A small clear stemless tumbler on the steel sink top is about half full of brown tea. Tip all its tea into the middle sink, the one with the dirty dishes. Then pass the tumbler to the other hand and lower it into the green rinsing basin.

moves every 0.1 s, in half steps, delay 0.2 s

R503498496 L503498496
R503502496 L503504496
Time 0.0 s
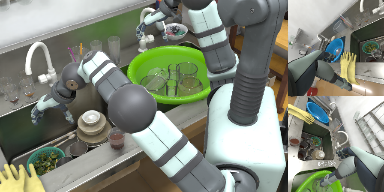C540 R504658517501600500402501518081t513490603i518589604m503590605r489590602e532588455 L431668425500600500598500482081t513510603i518411604m503411605r489410602e493604365

R501514497e498518501 L501516497e499520503
R502530499e498536501 L501530497e499536503
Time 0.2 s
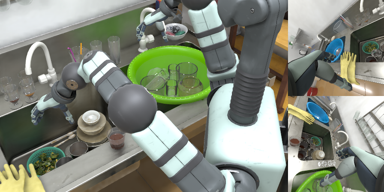C540 R504658517501600500402501518081t513490603i518589604m503590605r489590602e532588455 L431668425500600500598500482081t513510603i518411604m503411605r489410602e493604365

R502544499e496544502 L502542499e498546501
R501552497e496544505 L502550499e496546502
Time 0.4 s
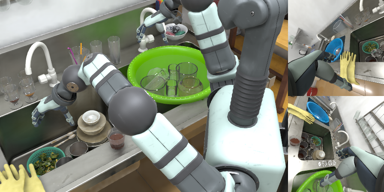C540 R504660517501600500402501518081t513490603i518589604m503590605r489590602e532589456 L431671425501600500598500482081t513510603i518411604m503411605r489410602e493605365

R503546496e496542502 L503548496e496544502
R503538496e496542502 L503540496e498542501
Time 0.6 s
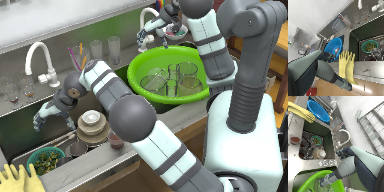C540 R504666517501600500402501518081t513490603i518589604m503590605r489590602e532594456 L431676426501600500598499482081t513510603i518411604m503411605r489410602e493610365

R503538496e496542502 L503538496e498542501
R503538496e498540501 L503538496e499542503
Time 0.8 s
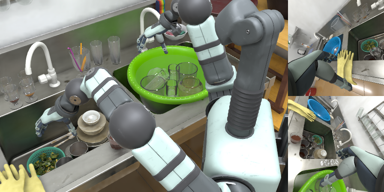C540 R504671517501600500402501518081t513490603i518589604m503590605r489590602e532599456 L431681426501600500598499482081t513510603i518411604m503411605r489410602e492615365

R501536497e500540500 L501536497e499542503
R502534499e500540500 L502534499e501542502
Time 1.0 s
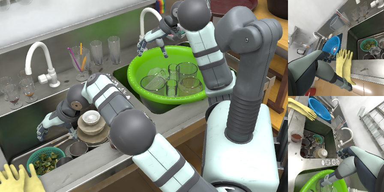C540 R504676517501600500402501518081t513490603i518589604m503590605r489590602e531603456 L431686425501600500598500482081t513510603i518411604m503411605r489410602e492620365

R502526499e502540499 L504526498e504538503
R503512496e502524499 L503512496e503524501
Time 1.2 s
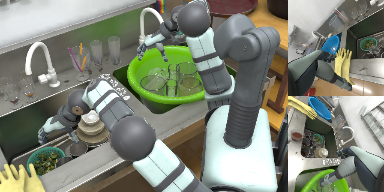C540 R504680517501600500402501518081t513490603i518589604m503590605r489590602e532607456 L431690425501600500598499482081t513510603i518411604m503411605r489410602e492624365

R503500496
hold
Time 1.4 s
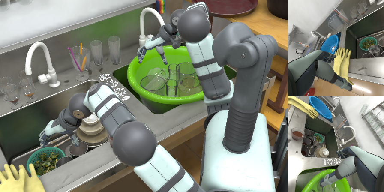C540 R503683517501600500402501518081t513490603i518589604m503590605r489590602e532612456 L431693425501600500598499482081t513510603i518411604m503411605r489410602e493628365

hold
hold
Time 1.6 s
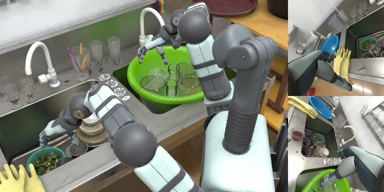C540 R504682517501600500402501518081t513490603i518589604m503590605r489590602e532613455 L431692425500600500598500482081t513510603i518411604m503411605r489410602e493629365

L504504500504500500500
L511508503511500499500
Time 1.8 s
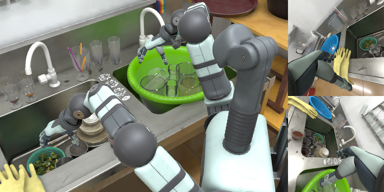C540 R504683517501600500402501518081t513490603i518589604m503590605r489590602e532613456 L431693425501600500598500482081t513510603i518411604m503411605r489410602e493629365

L518516504518498499500
L526524506526498497500
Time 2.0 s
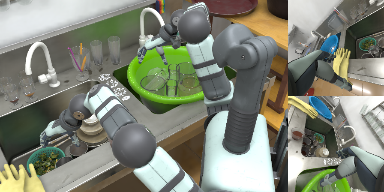C540 R504683517501600500402501518081t513490603i518589604m503590605r489590602e532613456 L432693426501600503598500482081t513510603i518411604m503411605r489410602e492629364

L532530510532498496500
L536534512536496495500
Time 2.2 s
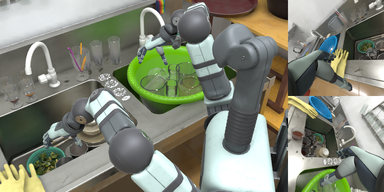C540 R504683517501600500402501518081t513490603i518589604m503590605r489590602e532613456 L434696427501599510598501483081t513510603i518411604m503411605r489410602e491629361

L536534512538496495500
L536536512538496495500
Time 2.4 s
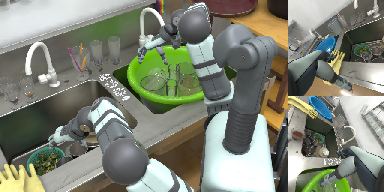C540 R504683517501600500402501518081t513490603i518589604m503590605r489590602e532613456 L438699429502597523599501484081t513510603i518411604m503411605r489410602e488630355

L537536514538498495500
L537536514538498495500
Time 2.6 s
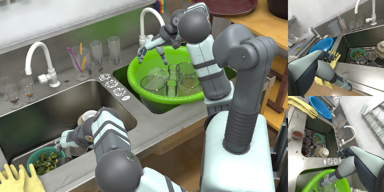C540 R504683517501600500402501518081t513490603i518589604m503590605r489590602e532613456 L442703431504593537599502486081t513510603i518411604m503411605r489410602e485632350

L539536513537496496500
L539538513537496496500
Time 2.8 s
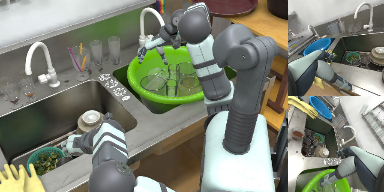C540 R504683517501600500402501518081t513490603i518589604m503590605r489590602e532613456 L446707433505586550599502487081t513510603i518411604m503411605r489410602e482636346

L537538514538498495500
L537538514538498495500
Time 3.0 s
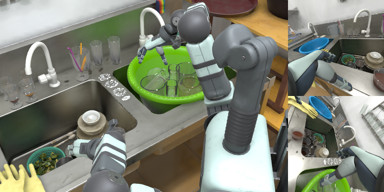C540 R504683517501600500402501518081t513490603i518589604m503590605r489590602e532613456 L450711435505578562599502489081t513510603i518411604m503411605r489410602e479640343

L537538514538496495500
L538538516538496495500
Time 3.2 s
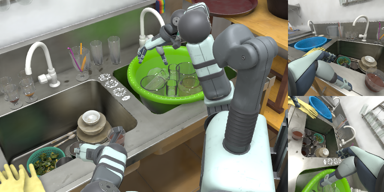C540 R504683517501600500402501518081t513490603i518589604m503590605r489590602e532613456 L454715438506568573599502490081t513510603i518411604m503411605r489410602e475646341

L536536517537498496500
L535534515535498497500e478598501
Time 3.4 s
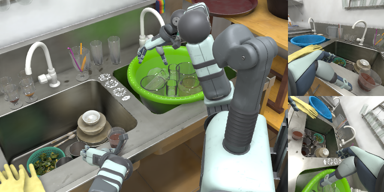C540 R504683517501600500402501518081t513490603i518589604m503590605r489590602e532613456 L458719440506557582600501492081t513510603i518411604m503411605r489410602e472653340

L532530513532496496500e484594513
L526526511528496497500e491576530
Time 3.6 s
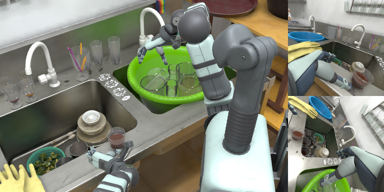C540 R504683517501600500402501518081t513490603i518589604m503590605r489590602e532613456 L462722442506545589600501493081t513510603i518411604m503411605r489410602e469662340

L521518509521498498500
L514510506515500499500
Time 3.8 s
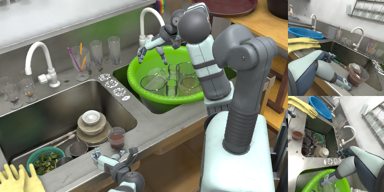C540 R503683517501600500402501518081t513490603i518589604m503590605r489590602e532613456 L465726444505535594600500495081t513510603i518411604m503411605r489410602e467673341

L508504502509500500500
hold
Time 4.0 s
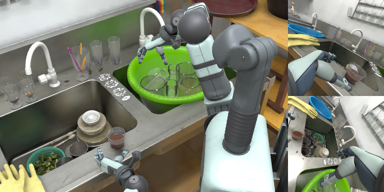C540 R504683517501600500402501518081t513490603i518589604m503590605r489590602e532613456 L467728445505529596600500495081t513510603i518411604m503411605r489410602e466679345

hold
hold
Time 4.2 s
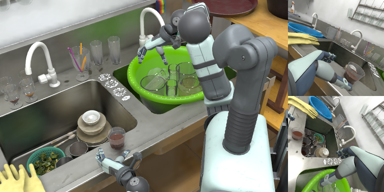C540 R504683517501600500402501518081t513490603i518589604m503590605r489590602e532613456 L467728445504527596600500495081t513510603i518411604m503411605r489410602e467681346

hold
hold
L503496496
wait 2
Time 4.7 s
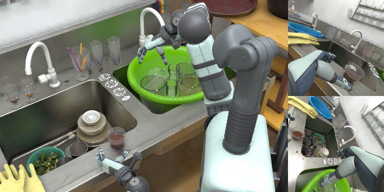C540 R504683517501600500402501518081t513490603i518589604m503590605r489590602e532613456 L467728445504526596600500495081t513510603i518411604m503411605r489410602e467681347

hold
L502502508t500498501i500502501m500503500r500503500
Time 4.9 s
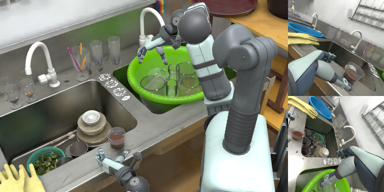C540 R504683517501600500402501518081t513490603i518589604m503590605r489590602e532613456 L467728445504526596600500495081t513510603i518411604m503411605r489410602e466681346

L501506520i500501501m500501500r500504500
L501512536t500491502i500505501m500503500
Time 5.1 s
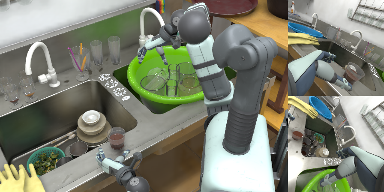C540 R504683517501600500402501518081t513490603i518589604m503590605r489590602e532613456 L467728445504526596600500495081t513510603i518411604m503411605r489410602e466681346

L501518549t500499500i500502500
L500522559503498501500t500495501i500501500
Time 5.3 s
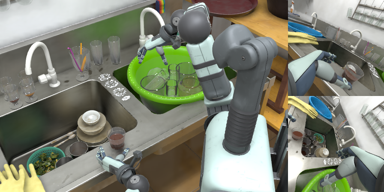C540 R504683517501600500402501518081t513490603i518589604m503590605r489590602e532613456 L467729448504526596600500495081t513508604i518413605m503412605r490413602e467682348

L500522564t500502500m500501500
L502520555500500500500i500497499m500501500
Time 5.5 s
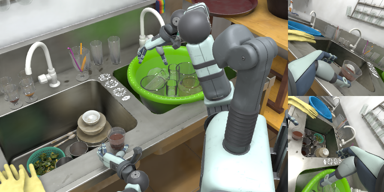C540 R504683517501600500402501518081t513490603i518589604m503590605r489590602e532613456 L467731455504526596600500496077t513505605i518418606m503414605r490414602e467684352

L503516544
L503510530
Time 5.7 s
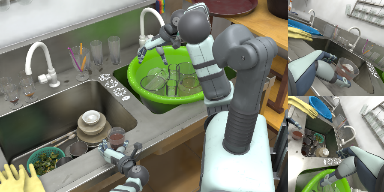C540 R504683517501600500402501518081t513490603i518589604m503590605r489590602e532613456 L467734462504525597600500496076t513505605i517419607m503414605r490414602e469688358

L501506520t500498500i500496499m500502500r500502500
L503504510t500495500i500499499m500505500r500505500
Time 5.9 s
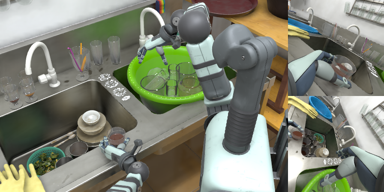C540 R504683517501600500402501518081t513490603i518589604m503590605r489590602e532613456 L467735467504525597600500496078t513506604i517418606m503414605r490414602e470691362

Lm500505500r500505500
L502498499t500496500i500501499m500505500r500505500
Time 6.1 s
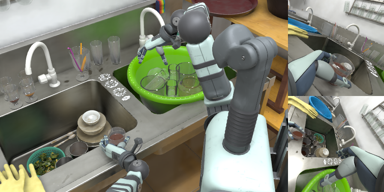C540 R504683517501600500402501518081t513490603i518589604m503590605r489590602e532613455 L467736469504526597600500496077t513505605i517417606m503416605r490415602e471692364

Lt500496500i500503499m500505500r500505500
Lt500496500i500504500m500505500r500505500
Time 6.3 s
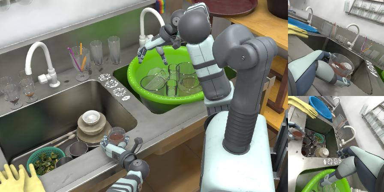C540 R504683517501600500402501518081t513490603i518589604m503590605r489590602e532613455 L467736469504526597600500496071t513502605i517418606m503419605r490419602e471693364

Lt500496500i500505500m500505500r500505500
Lt500496500i500506500m500505500r500505500
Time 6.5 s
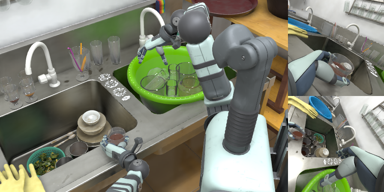C540 R504683517501600500402501518081t513490603i518589604m503590605r489590602e532613455 L467736469504525597600500496066t513500605i517420605m504422605r490422602e471693364

L501498497t500496500m500505500r500505500
Lt500496500i500505500m500505500r500505500
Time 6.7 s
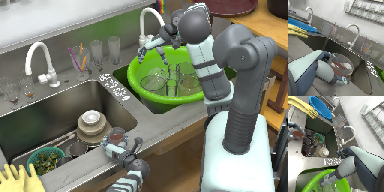C540 R504683517501600500402501518081t513490603i518589604m503590605r489590602e532613456 L467736469504525597600500496061t513497605i517423605m504425605r490425602e471693364

Lt500501500i500505500m500502500r500505500
Lt500501500i500505500m500499500r500501500
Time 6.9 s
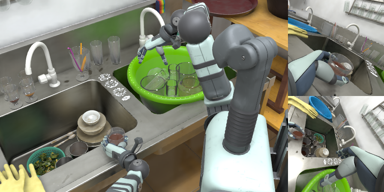C540 R504683517501600500402501518081t513490603i518589604m503590605r489590602e532613456 L467736469504526597600500496057t513496605i517426605m504428605r490428602e471693364

Lt500491500i500503500m500502500
Lt501481499i500506500m500504499r500501500
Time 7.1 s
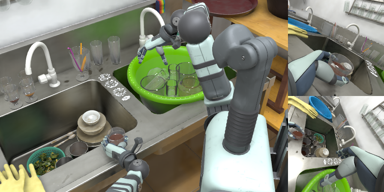C540 R504683517501600500402501518081t513490603i518589604m503590605r489590602e532613456 L467736469504526597600500496057t513497604i517428605m504429605r490430602e471693364

Lt501474497i500510499m500507499r500503500
Lt501478498i500512500
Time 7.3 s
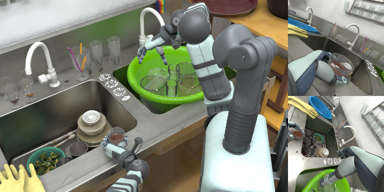C540 R504683517501600500402501518081t513490603i518589604m503590605r489590602e532613456 L467736469504526597600500496055t513496604i517428605m504429605r490429602e471693364

Lt501478497i500514499m500509499r500504500
hold
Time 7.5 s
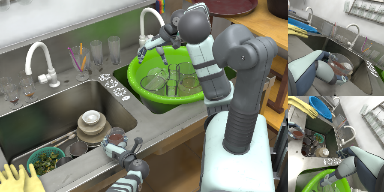C540 R504683517501600500402501518081t513490603i518589604m503590605r489590602e532613456 L467736469504526597600500496052t513493604i517428605m503429605r490429602e471693364

L502490499
L499480498499500503500
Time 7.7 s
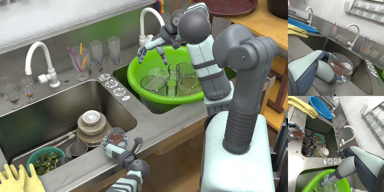C540 R504683517501600500402501518081t513490603i518589604m503590605r489590602e532613456 L467736469504526597600500496052t513493604i517428605m503429605r489429602e471693364

L489472501498502505500
L478468505497502506500
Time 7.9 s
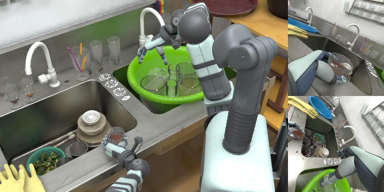C540 R504683517501600500402501518081t513490603i518589604m503590605r489590602e532613456 L467735469504526597600500496052t513493604i517429605m503430605r489430602e471692364

L459468513493504508500
L441470520492506511500
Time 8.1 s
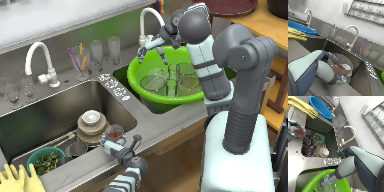C540 R504683517501600500402501518081t513490603i518589604m503590605r489590602e532613456 L465732470504527596600502495052t513493604i517429605m503430605r489430602e470691363

L424478527491506514500
L412484531490506515500
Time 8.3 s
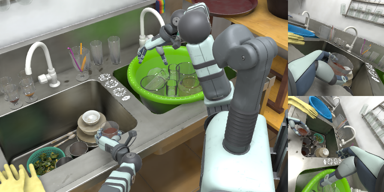C540 R504683517501600500402501518081t513490603i518589604m503590605r489590602e532613455 L460729472505530595600506493052t513493604i517429605m503430605r489430602e470688362

L411488532490506515500
L411488529490504515500
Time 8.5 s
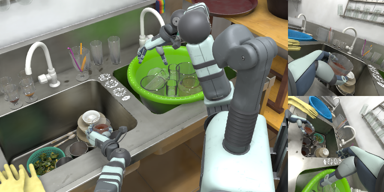C540 R504683517501600500402501518081t513490603i518589604m503590605r489590602e532613455 L450727475505533594599511491052t513493604i517429605m503430605r489430602e470686363

L419488527490504515500
L429488524490504512500
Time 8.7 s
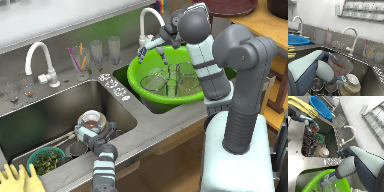C540 R503683517501600500402501518081t513490603i518589604m503590605r489590602e532613455 L440727479506537593598516488052t513493604i517429605m503430605r489430602e471685366

L446490518494504510500
L464492510497502506500
